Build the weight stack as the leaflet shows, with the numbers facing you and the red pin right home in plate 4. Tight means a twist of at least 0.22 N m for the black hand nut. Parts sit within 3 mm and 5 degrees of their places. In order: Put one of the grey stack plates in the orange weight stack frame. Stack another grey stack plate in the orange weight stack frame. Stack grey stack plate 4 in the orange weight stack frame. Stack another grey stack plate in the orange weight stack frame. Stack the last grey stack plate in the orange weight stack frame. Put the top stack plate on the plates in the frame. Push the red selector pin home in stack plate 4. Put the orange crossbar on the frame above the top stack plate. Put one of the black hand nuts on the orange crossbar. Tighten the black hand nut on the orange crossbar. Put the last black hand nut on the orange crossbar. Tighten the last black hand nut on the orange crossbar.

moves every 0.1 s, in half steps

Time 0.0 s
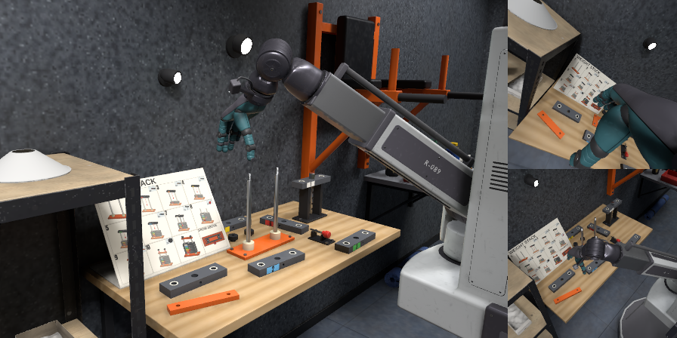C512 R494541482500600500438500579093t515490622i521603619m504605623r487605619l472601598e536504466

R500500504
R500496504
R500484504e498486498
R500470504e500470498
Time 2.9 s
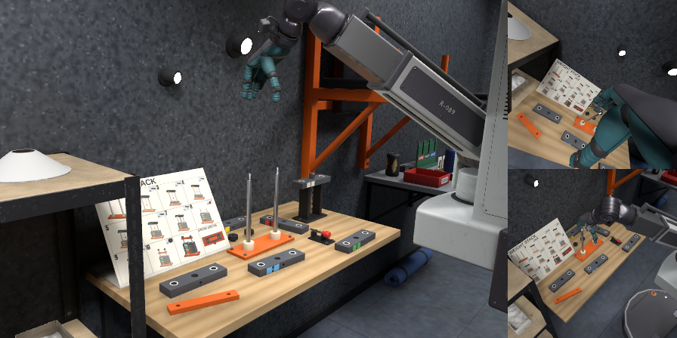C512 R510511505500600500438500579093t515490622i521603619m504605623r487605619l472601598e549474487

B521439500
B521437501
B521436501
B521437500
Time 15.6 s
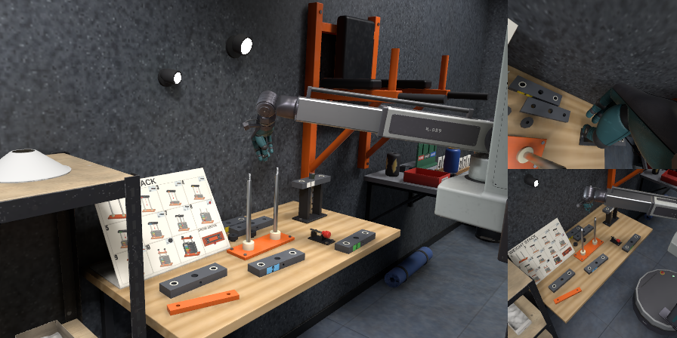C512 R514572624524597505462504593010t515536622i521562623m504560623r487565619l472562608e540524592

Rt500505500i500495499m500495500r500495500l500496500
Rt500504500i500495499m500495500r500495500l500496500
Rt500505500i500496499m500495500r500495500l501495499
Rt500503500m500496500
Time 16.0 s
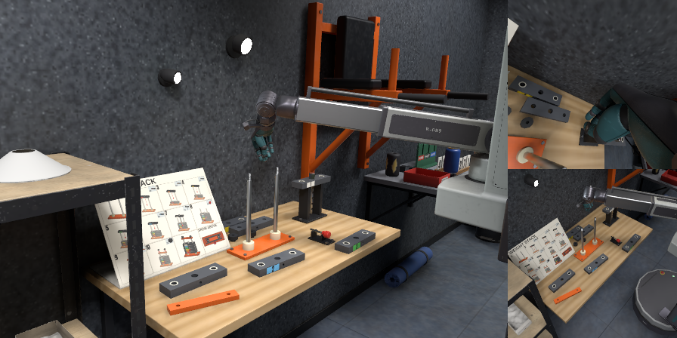C512 R513572623524597505462504592000t515541622i521556621m504554623r487558619l472556607e540524592

Rt500495502i500508502m500494497r500496499l500497500
Rt499476504i498526502m501488488r501490495l502494499
Rt500462503i498537500m501485475r503479479l508485490
Rt501462500i496535497m502488470r504478467l510479475
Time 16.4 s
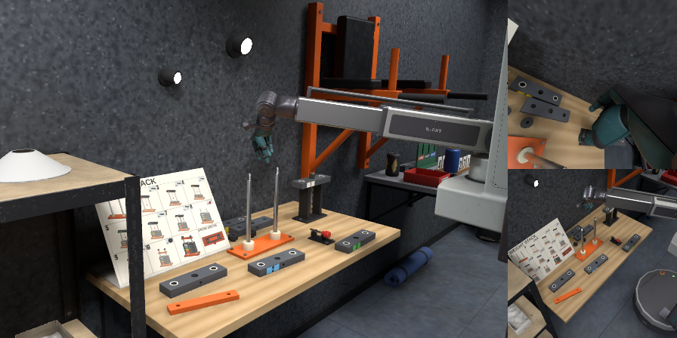C512 R513572623524597505462504592032t515515626i519585623m506539605r489542607l479545602e540524592

Rt501469496i496521496m501495480r502486468l506483467
Rt500481496i497513496r501495480l502492474
Rt499491497m500500496r500498491l501499487
Rt501496499m500500496r500499495l501501496
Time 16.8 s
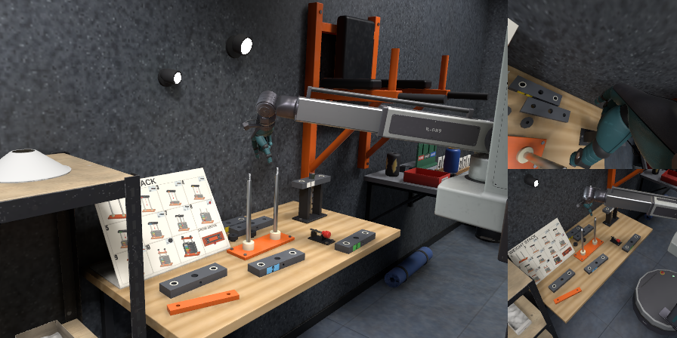C512 R513572623524597505462504592063t515491622i516603619m506536590r491532581l481532572e540524592

R502496504t500501499i500499500m500500496l501501498
R500490508t500505500i499495502
R499500520500498502500t499509500i499492503
R498538542502498508500t499511500i499491503
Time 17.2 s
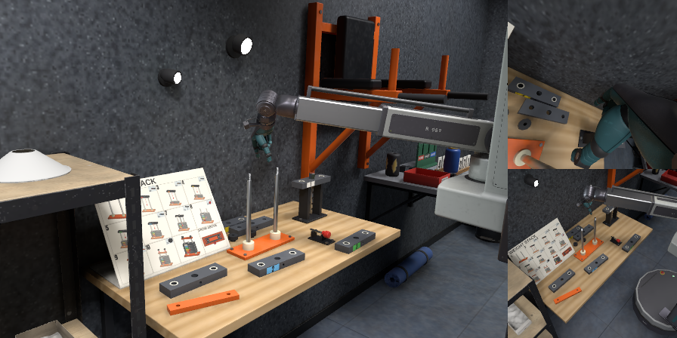C512 R513572626523597506461503592055t515497622i515597620m506536587r491532579l482532570e540523593

R499574562503496512500t500511500i500492502
R500594568505494512500t500511500i500492502
R500602566505494514500t500505500i500495501
R502604566505492520500i500495501
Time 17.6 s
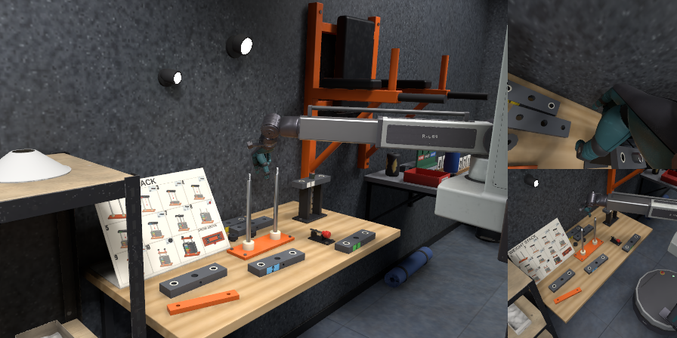C512 R512593640513599510458497591040t515508622i515589622m506536587r491532579l482532570e544541603

R506602570508490528500i500496501
R510596576512490539500t500501500
R512592575512492543500
R509594560508498534500t500502500
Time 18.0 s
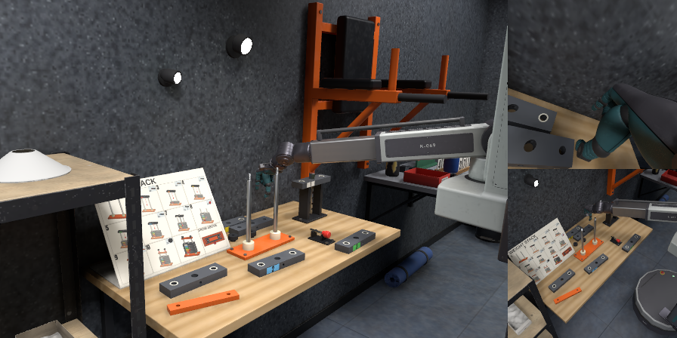C512 R513614656487598517455479587037t515508622i515585623m506536587r491532579l482532570e557564614

R502592542505504520500t500501500i500497500r500499499
R499574524t500498500i500499500
R501548510502502504500t500501500
R502520504
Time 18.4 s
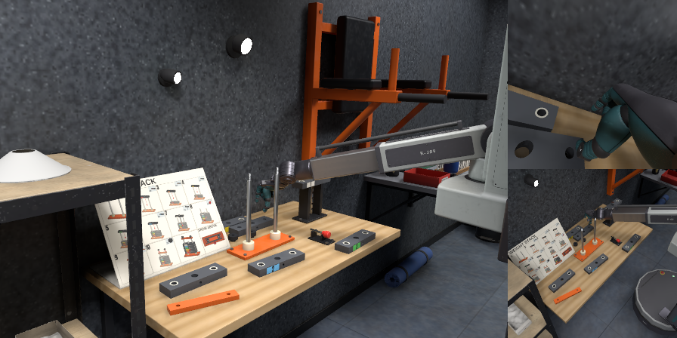C512 R513627660481596519459475587037t515508622i515584623m506536587r491531578l482532570e559580618

R502506502
hold
hold
hold
R500508502
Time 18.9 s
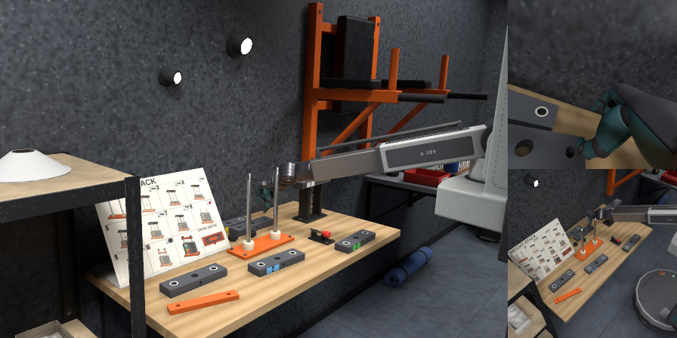C512 R513628660481596519459474587035t515510622i515584623m506536587r491531578l482532570e560580618

R500518500
R500528500
R502534502
R502528502
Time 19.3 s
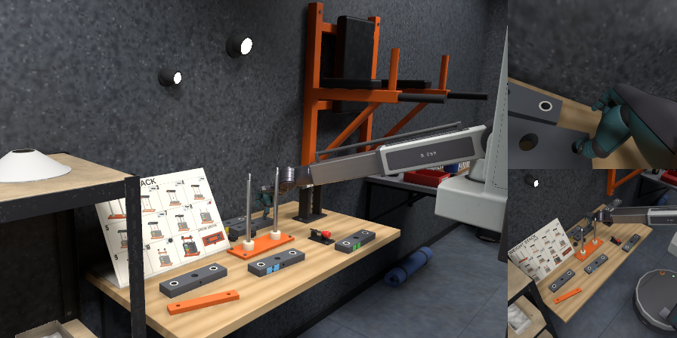C512 R513634660481596519459474587035t515510622i515584623m506536587r491531578l482532570e559585618

R500516502
R500510502
R500508502
hold
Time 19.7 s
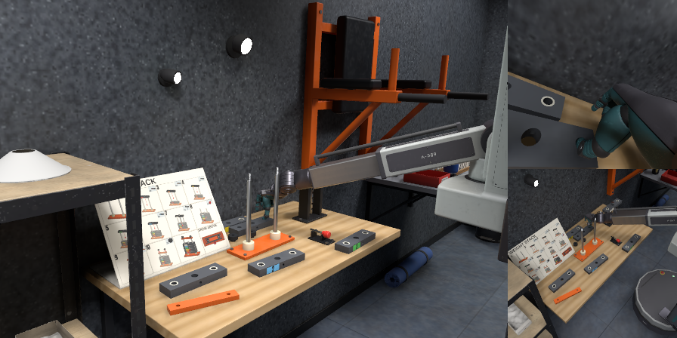C512 R513636660481596519459474587034t515511622i515584623m506536587r491531578l482532570e559588618

hold
hold
R506500506502500496500
R511500511504500492500t500498500
R515500519507500486500
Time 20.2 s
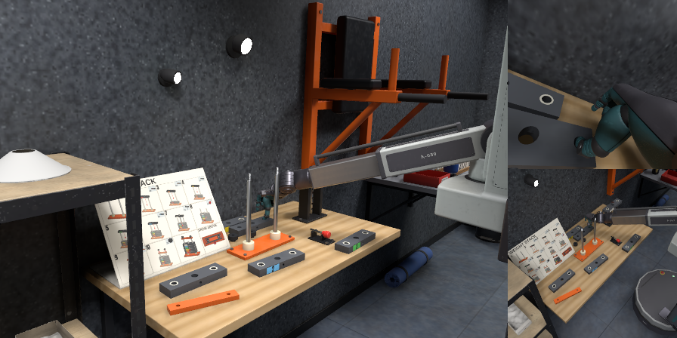C512 R514636661484597520458474587034t518511622i515584623m506536587r491531578l482532570e559588618

R521500525509500481500t496498499
R526502529511500479500t492499499
R528502533513498477500t490500500
R528504535513498475500t486502500
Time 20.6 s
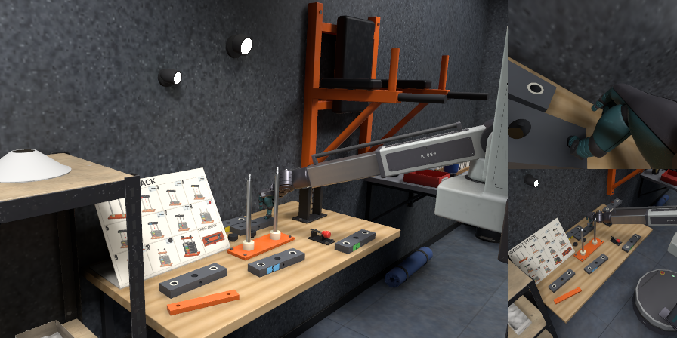C512 R518636665498596527455475585038t527507621i515584623m506536587r491531578l482532570e557587620

R528504533513498477500t484503500
R528504533513498477500t482504500
R528506535513498477500t480504500
R528506535513498477500t480505499
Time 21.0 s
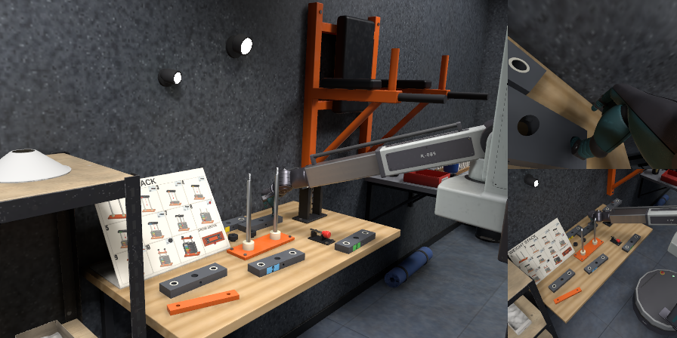C512 R524636671513593535451476583038t523507622i515584623m506536587r491531578l482532570e556588622

R528504533513498477500t480506498
R524504529511498479500t482507498
R521502525509500481500t484506498
R517500519507500488500t487505498
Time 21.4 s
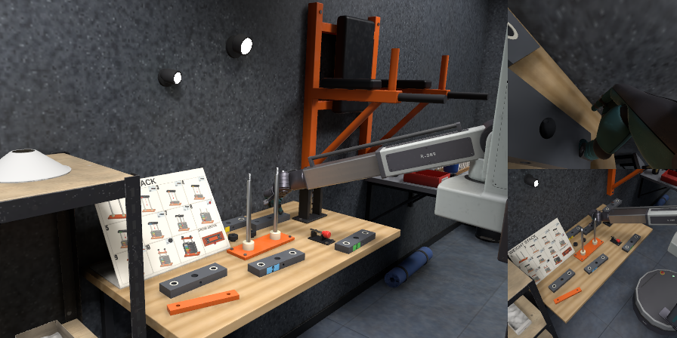C512 R528637676524588540448477582035t512510621i515584623m506536587r491531578l482532570e555590625

R513500515506498492500t489505498
Rt491504499
Rt492503499
Rt494502499
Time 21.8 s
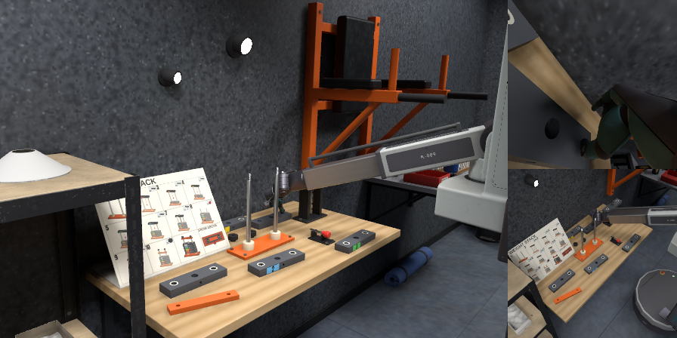C512 R530637678529586543447477581033t509512621i515584623m506536587r491531578l482532570e555591625

hold
Rt497501499
Rt499501500
Rt500499500i499501500
R500494502t501495501i500504500
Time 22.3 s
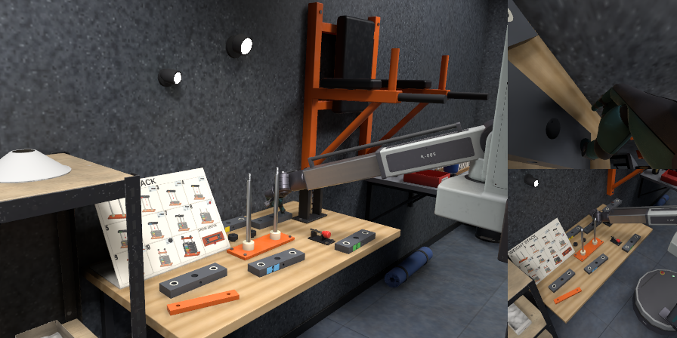C512 R530637678529586543446477581032t509513621i515584623m506536587r491531578l482532570e555591625

R500488500t501490501i500507499
R498480496t504488501i500509498
R496476494t506492501
R496474492498496498500t505496500
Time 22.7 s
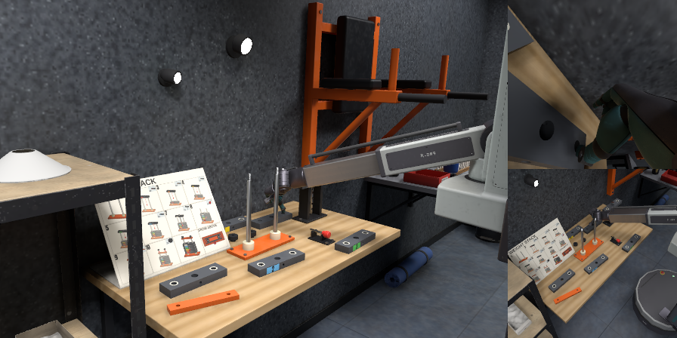C512 R530633677529586543446477581049t512501622i515593621m506536587r491531578l482532570e555588624

R493476488494492498500
R488486469484488497500
R485500445474482493500
R480508431473478491500
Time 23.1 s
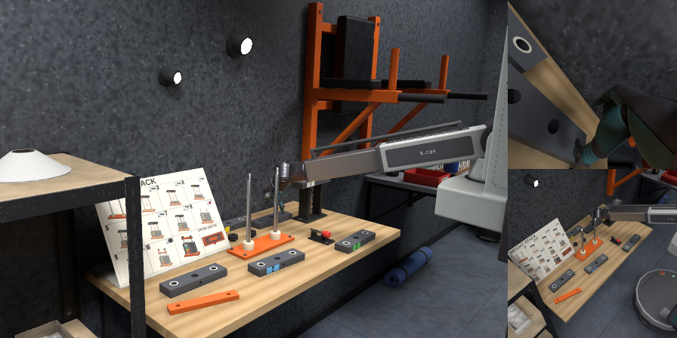C512 R527631670528589536438488577050t515500622i515594621m506536587r491531578l482532570e555581622

R480510429477476491500
R487510453486484495500
R497508482494494498500
R500506498498498500500
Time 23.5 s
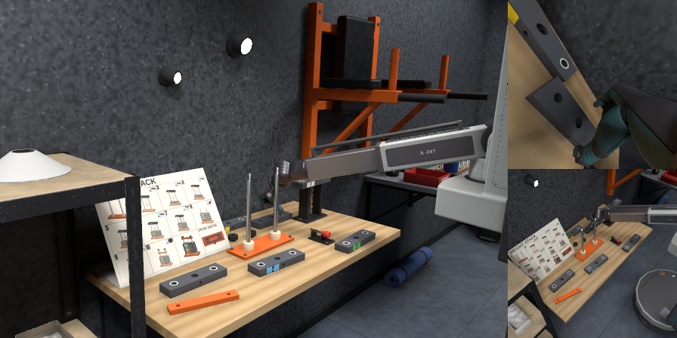C512 R524633659528591530429499570050t515500622i515594621m506536587r491531578l482532570e555580617

hold
hold
hold
hold
R502510502t500504500i500497501
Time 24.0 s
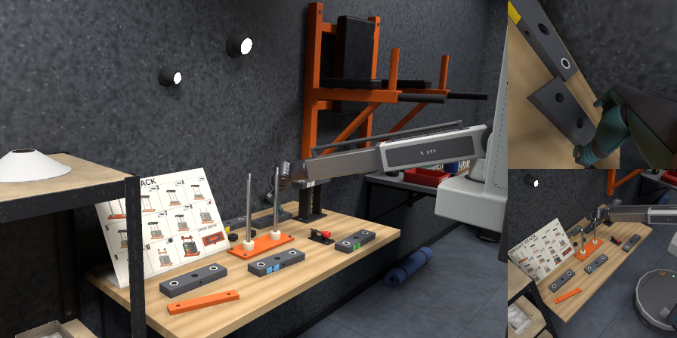C512 R524633659528591530429499570050t515500622i515594621m506536587r491531578l482532570e555580618

R502522502t500505500i500495501
R500532504t500505500
R500536504t500504500i500495501
R500530502i500496501
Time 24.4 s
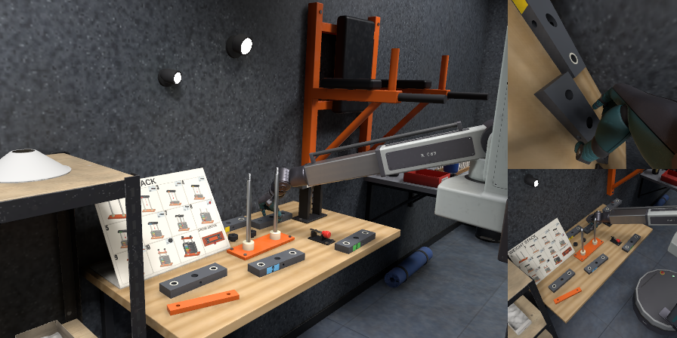C512 R524641659528591530429499570042t515506622i515588622m506536587r491531578l482532570e555585618

R502518502t500502500i500495501
Rt500502500i500495501
Rt500502500i500494500
Rt500502500i500499500
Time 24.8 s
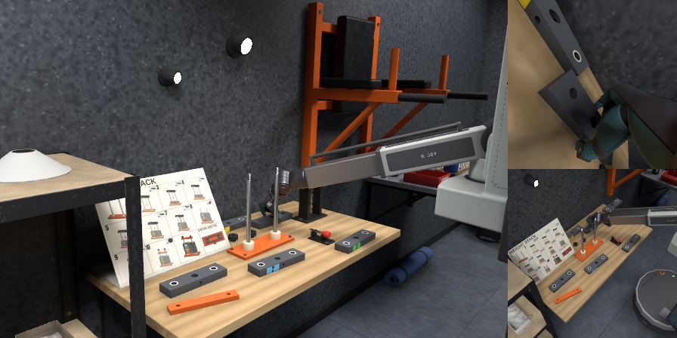C512 R524642659528591530429499570037t515508622i515583623m506536587r491531578l482532570e555587618

Rt500502500i500501500
R500500500t500503500
Rt500503500
Rt500503500
Rt500503500
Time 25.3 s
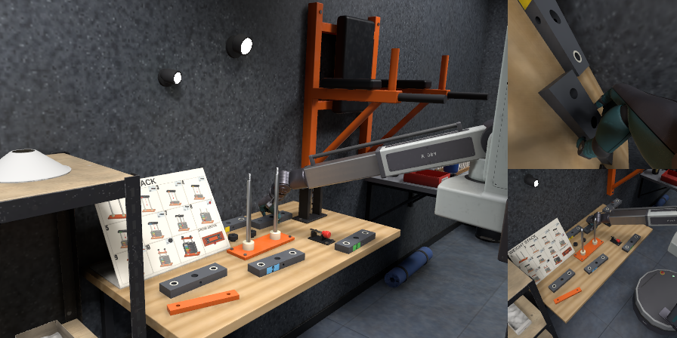C512 R524642659528591530429499570034t515512622i515586623m506536587r491531578l482532570e554587618

hold
Rt500502500
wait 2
Rt500502500
hold
Rt500503499i500493500
Rt501516497i501479500m500499496r500499496l501500497
Rt503528492i503468496m500498496l502499496
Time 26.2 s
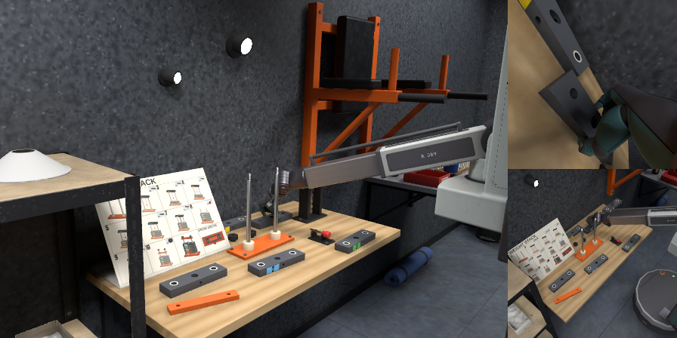C512 R524642659528591530429499570028t515516622i515582623m506536585r491531577l482532569e554588618

Rt503531491i503467495m500498496r501499496
Rt503532491i503468495m500498496r500499496l502500496
R502496500t503532490m500498496r500499496l501500496
R502492500t502531491m500499496r500499496
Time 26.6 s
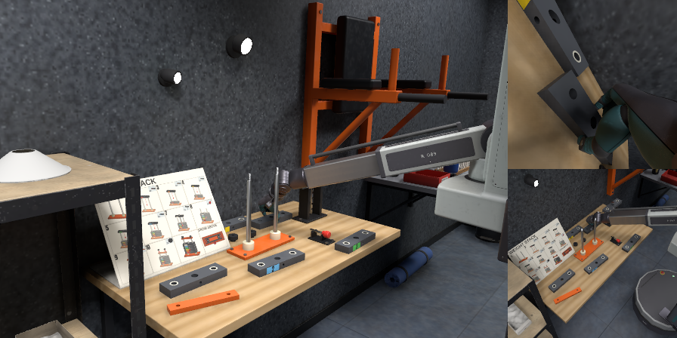C512 R524642659528591530429499570025t516516622i515580623m506533580r492530572l483531563e554587618

R502488500t502531490m500499496r500499496l501499496
R502484500m501499496r500499496l501500496
R500478500m501499496r500499496l501500496
R500472500m500499496r500499496l500500497
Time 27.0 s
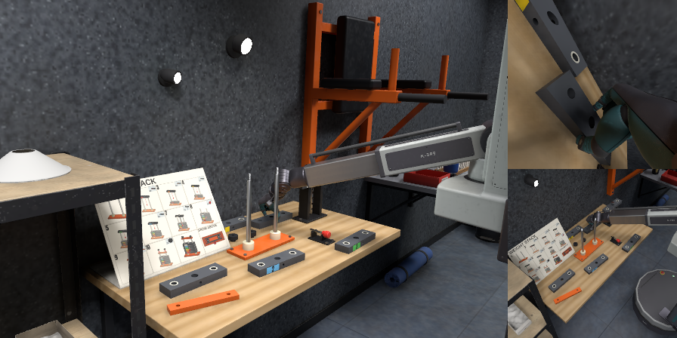C512 R524640659528591530429499570025t518515623i516579623m507532575r492528568l484531559e555586618

R500474500t499532490m500499496r500500496
R500472498
Rt500529490i503474494m500500497r500500497
Rt503532488i504476491m500501498r500500497
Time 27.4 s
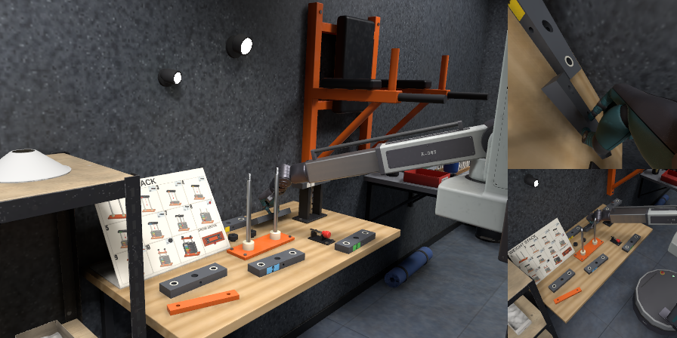C512 R524636659527591530429498570001t515529620i517557621m507532571r492528565l483531557e555582617

hold
Rm500501499
Rr500501498
Rt503529487
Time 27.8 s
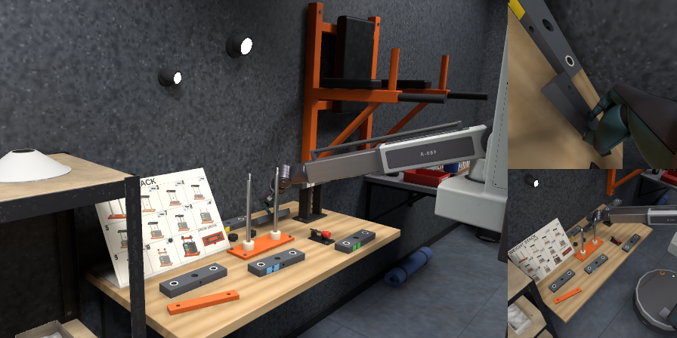C512 R524636659528591530429499570000t516529621i517557621m507533570r492529564l483531557e555583617

hold
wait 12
R498496500496500498500
R496494498492500496500
R494494494486500495500
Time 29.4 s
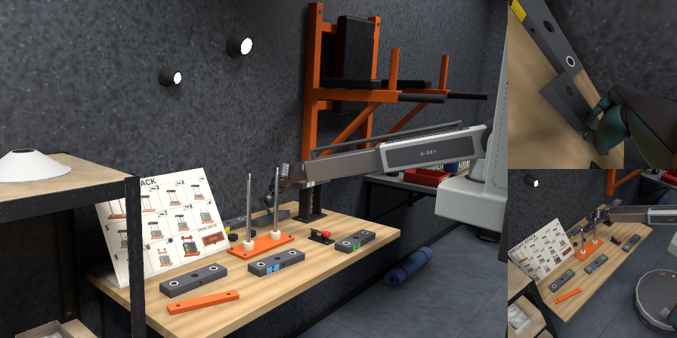C512 R524635658529592527428502570000t516539618i518548618m507533570r492529564l483531557e554581618

R493494490482500493500
R499508490482500493500t504521490i503485493
R503508488482502493500t500492504i497518504m500500504r499500502l501500504
R502502492488502495500t500497504i497516504m499504517r499502514l499502514
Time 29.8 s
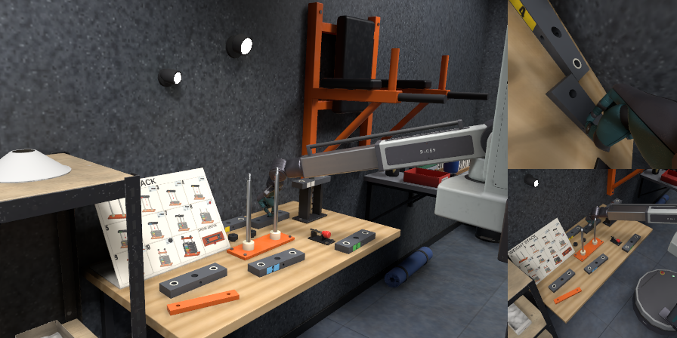C512 R524636655534593514429515569000t515540619i517556620m507533572r492529566l483531558e551579621

Rt500499504i498513503
R502498502t500503502
R500500502t500505501
Rt500505500
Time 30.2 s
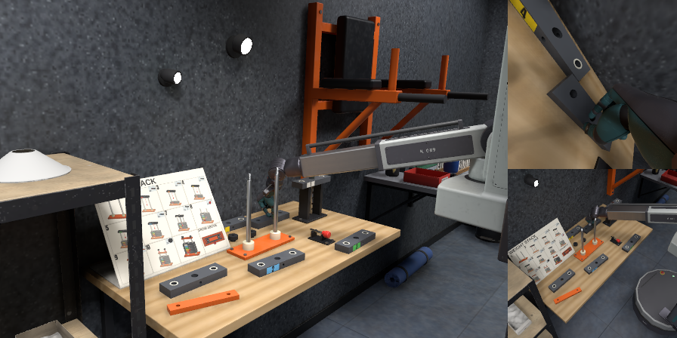C512 R523636655535593513430516569000t515540623i515564622m506537586r491531578l482533570e550578622

hold
Rt500504499
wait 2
Rt500504498i500502500m500499499r500500499
Rt500506497i500501500m500498497r500499497l501499498
Rm500498496r500499496l501499496
Rm500498496r500499496
Rt500503499m501498496r500499496l501499497
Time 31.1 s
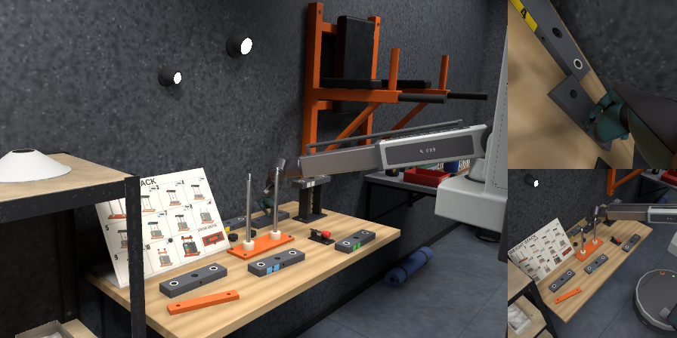C512 R523636655534593513430516569000t516544621i516565622m506537584r491530575l482532566e550578622

Rm501498496r500499496l501500498
Rl501500498
Rm500498497r500500497
Rm500498497
Rr500500498
Rr500500498
Rm500498497
hold
hold
hold
hold
Rm500498497
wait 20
Rt499494502i500508501m500501505
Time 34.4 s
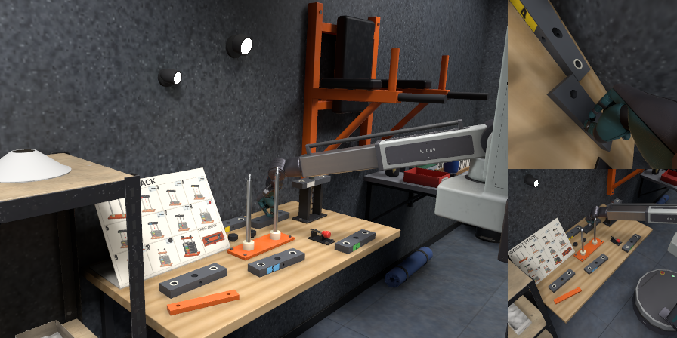C512 R523636655534593513430516569000t516544621i516565622m506535581r492529571l483531563e550578622

Rt498477505i501520501m499512524r500501500
Rt498459503i503529499m498540540r500501503l500500502
Rt500459501i507531497m500560536r500500504l500501506
Rt500467497i507524497m501556519r499500505
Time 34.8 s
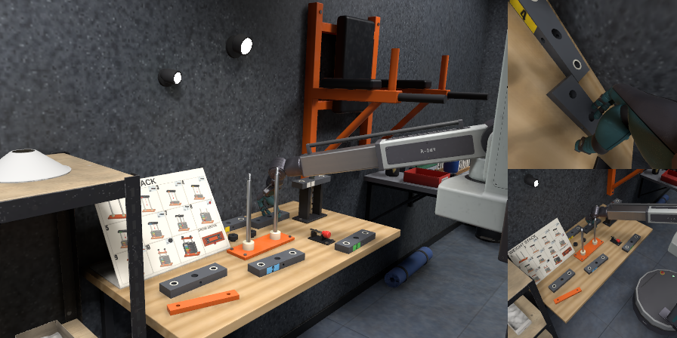C512 R523635655534593514430515569068t515503625i519593622m505580623r492530575l482531567e550578622

Ri506515497r499501503l500501505
Rt500491497i503509497m501514499r500501502
Ri503506498m502512498r500501501
R502498502498498502500t500501499i502501500m501499499
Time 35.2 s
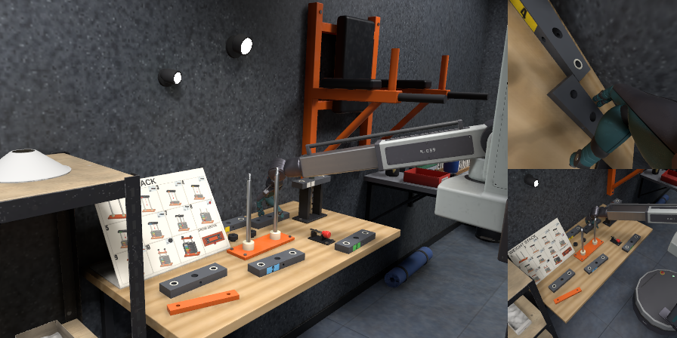C512 R523636655534593514429516569093t515491622i524606618m506605623r491531578l482532570e550578622

R502490504496490508500t500505500i500499501m500501500
R501486510495482516500t500509500i499498501
R497490520490482531500t500505500
R494492528486488539500t500504500
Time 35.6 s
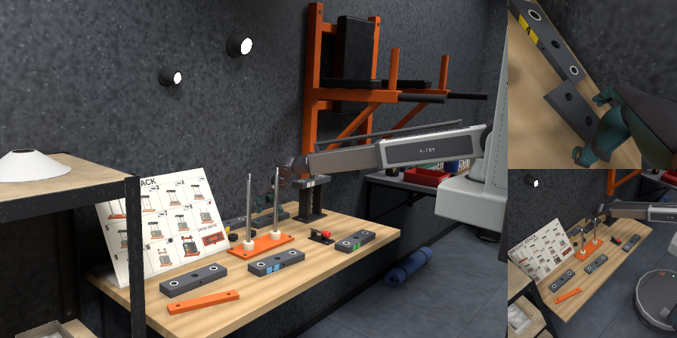C512 R522634657517598511420507560091t515498622i524604619m506605623r491531579l482532570e558577626

R495492526488492531500t500503500
R499494518493494518500t500510501i500495502m500495501r500499498l500500499
Rt500501500i500498501m500498500r500500499l500500501
Rt500501500i500496502m500496500
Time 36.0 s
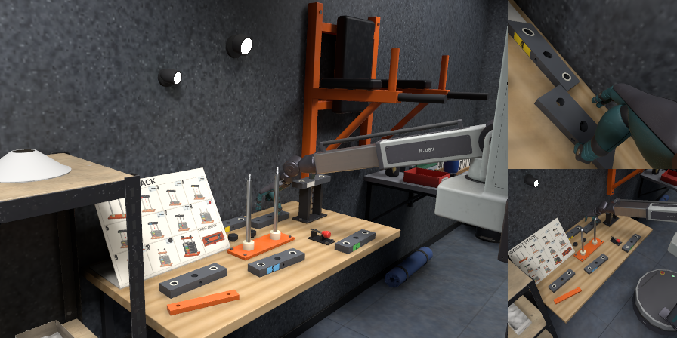C512 R521633660505600507418500557082t515504623i524601620m506602624r491531578l482532569e565577632

R500500502500500502500i500496501m500494499
Rm500491499
Ri500496501m500496500
Ri500499500m500496500
Ri500499500
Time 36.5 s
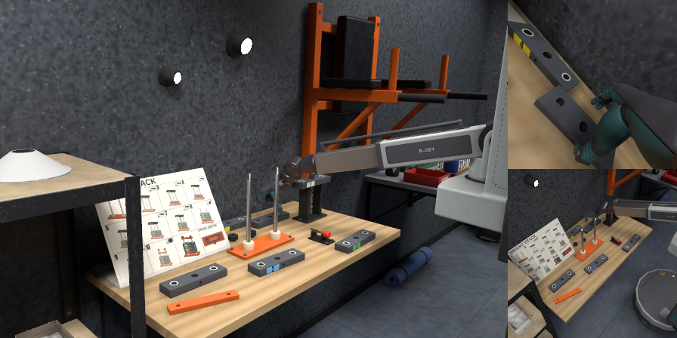C512 R521633660504600507418499557077t515503622i523596621m506594623r491531578l482532570e565577632

Ri500497501
hold
hold
R502510500500500498500t500501500i500497501m500497500
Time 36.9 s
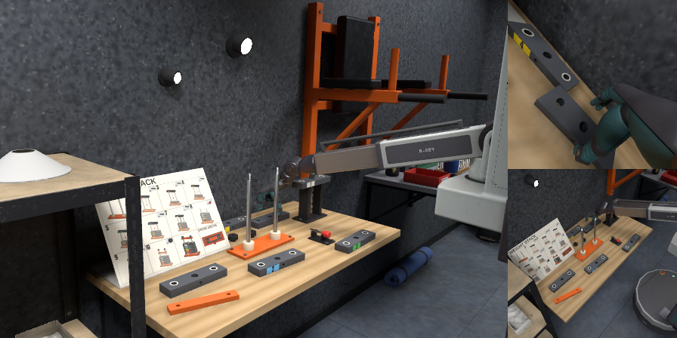C512 R521634660505600507418499557075t515503622i523593622m506593623r491531578l482532570e565577632

R502522500498500498500t500504500i500495501m500495500
R502532502i500495501m500495500
R502536502i500495500m500495500
R502528502t500503500m500495500
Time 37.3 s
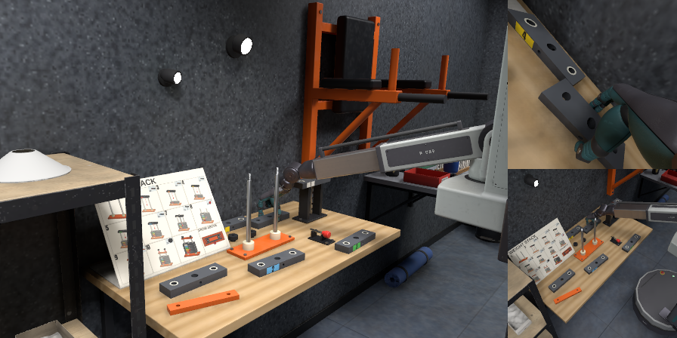C512 R522641660505600507418501557065t515506622i523587623m506586623r491531578l482532570e565582632

R500516502i500497500m500495500
R500506502t500503500i500494500m500495500
Rt500503500i500493500m500495500
R502500500t500504500i500499500m500495500
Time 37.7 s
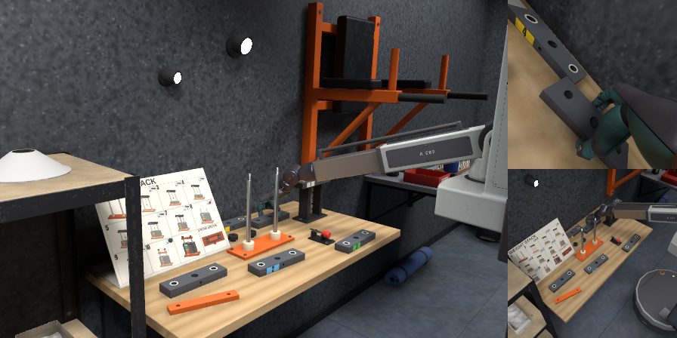C512 R521642660505600507418500557057t515510622i523583623m506580623r491531578l482532570e565584632

Rt500504500m500495500
Rt500504500m501500500
Rt500504500
Rt500504500
Ri500499500
Rt500504499i500495500m499496499
Rt501517496i500488500m499489498r500499496l501500497
Rt502528492i499482499m499483496l502499496
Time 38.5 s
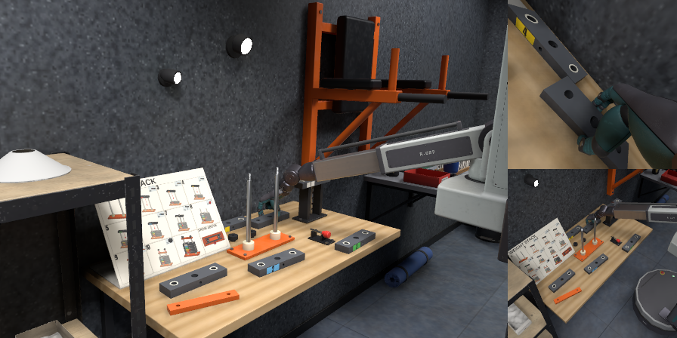C512 R522642660505600507418500557050t516516622i524584623m506580623r491531577l482532569e565584632

Rt502531490i499481499m500482495r500499496
Rt502531490i499481498r500499496l502499496
Rr500499496l501499496
Rr500499496l501499496
